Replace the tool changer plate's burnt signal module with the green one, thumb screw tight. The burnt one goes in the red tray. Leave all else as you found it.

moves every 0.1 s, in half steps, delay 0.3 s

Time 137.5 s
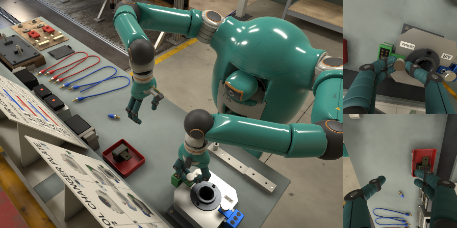C545 R488657406501600499431500428062t500460645i512539646m488539646e470606478 L525674356500600500585500447016t500518645i512485647m488485646e599616346

L500500503501610498500
L500500503501610498500
L500500503501610498500
L500500503501610498500
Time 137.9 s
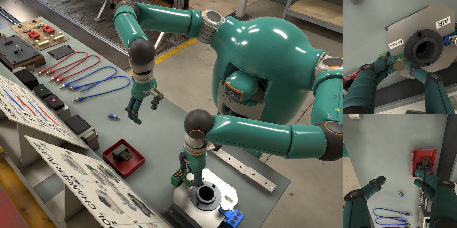C545 R488657406501600499431500428062t500460645i512539646m488539646e470606478 L525674356500600500525500403016t500518645i512485647m488485646e599617346

L500500503501610498500
L500500503500610500500
L502500501500610500500
L503500503500610497500
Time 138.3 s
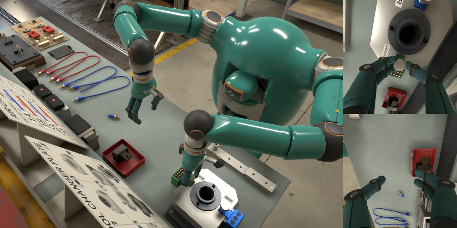C545 R488657406501600499431500428062t500460645i512539646m488539646e470606478 L525674356500600501447501415016t500518645i512485647m488485646e599618346

L502500501500610497500
L502500501501610498500
L502500501501610498500
L502500501501610498500
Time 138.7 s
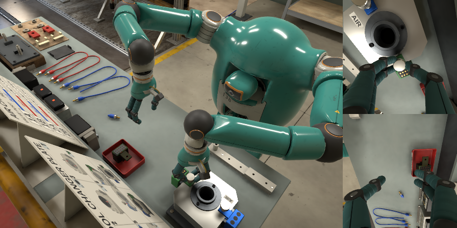C545 R488657406501600499431500428062t500460645i512539646m488539646e470606478 L524674356500600500402500481016t500518645i512485647m488485646e599619346

L503500500501610498500
L503500500501610498500
L503500500501608498500
L503500500501610498500
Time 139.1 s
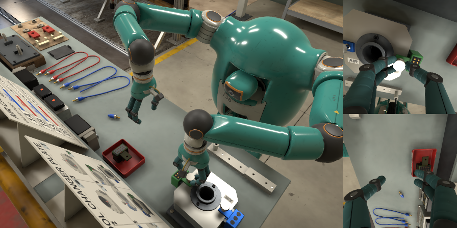C545 R488657406501600499431500428062t500460645i512539646m488539646e470606478 L524674356500600500419500559016t500518645i512485647m488485646e599619346

L501500498500610500500
L501500498500612500500
L501500498501608498500
L501500498500608497500
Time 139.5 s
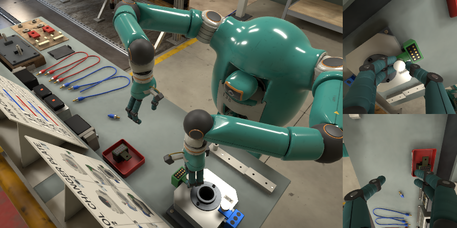C545 R488657406501600499431500428062t500460645i512539646m488539646e470606478 L525674357500600501487499599016t500518645i512485647m488485646e599620346

L500500500501610498500
L500500500501610498500
L500500500501610498500
L500500500501602498500
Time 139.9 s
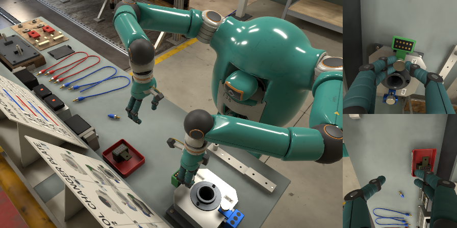C545 R488657406501600499431500428062t500460645i512539646m488539646e470606478 L525674356500600500563500577016t500518645i512485647m488485646e599620346

L500500500501564498500
L500500500500524500500
hold
hold
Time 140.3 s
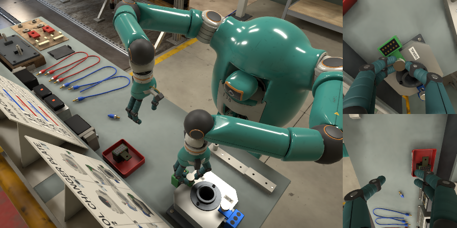C545 R488657406501600499431500428062t500460645i512539646m488539646e470606478 L525674356500600500600500508016t500518645i512485647m488485646e599620346

L499500502500498500500t500482493i500515494m500512496
L499500502500496500500t500494498i500505498m500504499
L500500500500494500500t500501500i500499500m500499500
L500502500500484500500t500502500i500498500m500498500
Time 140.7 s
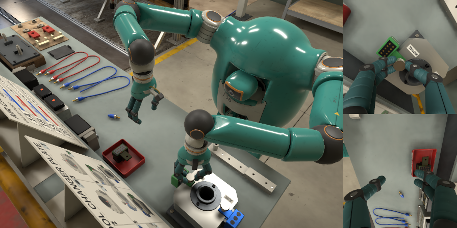C545 R488657406501600499431500428062t500460645i512539646m488539646e470606478 L525674356500600500600500498016t500518645i512485647m488485646e599620346

L500502500500446500500t500503500i500497500m500497500
L500502500500410500500t500503500i500496500m500496500
L500500500499392502500t500505500i500493500m500495500
L500498500499388502500t500502500i500495500
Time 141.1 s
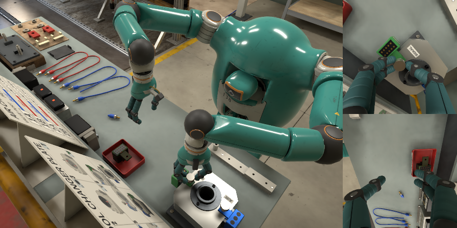C545 R488657406501600499431500428062t500460645i512539646m488539646e470606478 L525674356500600500600500504020t500520646i512483647m488483647e599620346

L500498500499388502500
L500500500499388502500
L500500500499388502500
L500500500500388500500
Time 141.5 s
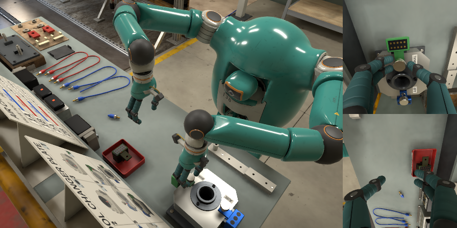C545 R488657406501600499431500428062t500460645i512539646m488539646e470606478 L525675356500600500571500570030t500525646i512477647m488478647e599620346

L500500500500390500500
L500500500499388502500
L500500500499386502500
L500500500499386502500
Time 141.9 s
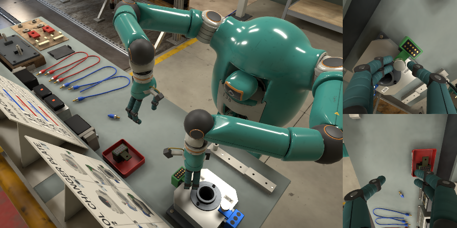C545 R488657406501600499431500428062t500460645i512539646m488539646e470606478 L525674356500600500496500600030t500524646i512476647m488477647e599620346

L500500500499388502500
L500500500499390502500e500490500
L500500500499388502500
L500500500499388502500
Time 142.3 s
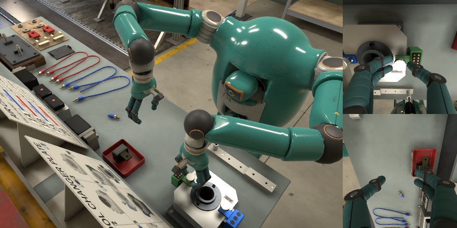C545 R488657406501600499431500428062t500460645i512539646m488539646e470606478 L525674356500600500423500564030t500524646i512476647m488477647e599620346

L500500500500390500500
L500500500500388500500
L500500500499388502500
L500500500499388502500
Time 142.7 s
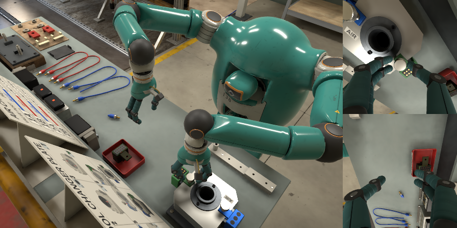C545 R488657406501600499431500428062t500460645i512539646m488539646e470606478 L525675356500600500401500486030t500524646i512476647m488477647e599619346

L500500500499388502500
L500500500499388502500
L500500500499388502500
L501500498499388502500
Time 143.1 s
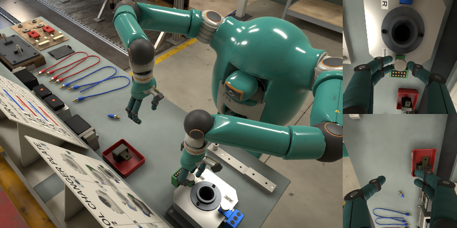C545 R488657406501600499431500428062t500460645i512539646m488539646e470606478 L525675356500600500443500418030t500524646i512476647m488477647e599618346

L501500498499386502500
L500498500500394500500
L500500500500434500500
L500500500500478500500
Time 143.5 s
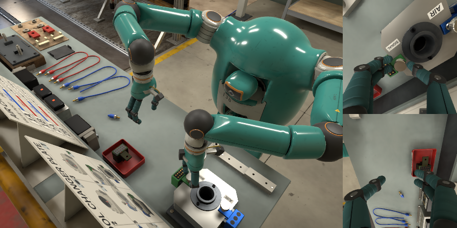C545 R488657406501600499431500428062t500460645i512539646m488539646e470606478 L525675356500600500522500402030t500524646i512476647m488477647e599618346

L500500500500496500500
L500500500
hold
Lt500495500i500505500m500505500
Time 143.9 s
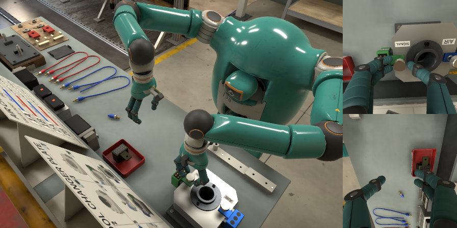C545 R488657406501600499431500428062t500460645i512539646m488539646e470606478 L525675356501600500567500425030t500524646i512476647m488477647e599618346

Lt500494500i500506500
Lt500494500m500505500
L500500500500502500500t500499500i500506500m500506500
Li500506500m500505500
L499500502500502500500i500506499m500501499
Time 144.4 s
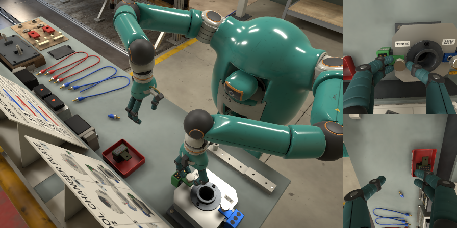C545 R488657406501600499431500428062t500460645i512539646m488539646e470606478 L525674356501600500567500426024t500521646i512480647m488480647e599618346

L500500500500502500500t500489496i500506497m500506497
L501500498500506500500t500480492i500511495m500512495
L500500500500510500500t500479491i500511495m500513495
L500500500500522500500t500482493
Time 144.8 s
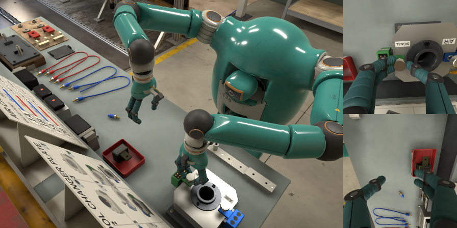C545 R488657406501600499431500428062t500460645i512539646m488539646e470606478 L525674357500600500566500425020t500521646i512485647m488483647e599618346

L499500502500540500500
L499500502501570498500
L499500502501594498500
L499500502501606498500t500481492i500513495m500514495
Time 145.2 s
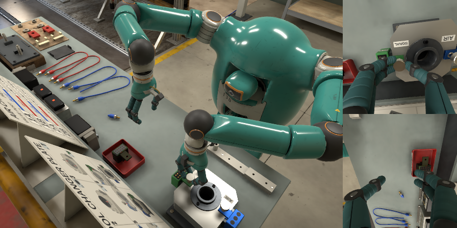C545 R488657406501600499431500428062t500460645i512539646m488539646e470606478 L525675356500600500559500419017t500518645i512485646m488484646e599618346

L500500503501608498500t500478490i500515494m500516494
L500500503501608498500t500476489i500517493m500517493
L500500503501608498500
L500500503501608498500i500516493
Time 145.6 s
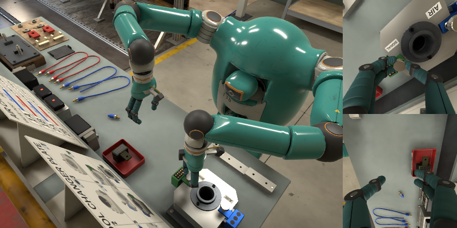C545 R488657406501600499431500428062t500460645i512539646m488539646e470606478 L525675356500600500499500400016t500518645i512485646m488484646e599618346

L500500503501610498500
L500500503501610498500
L503500503501610498500
L503500503501610498500
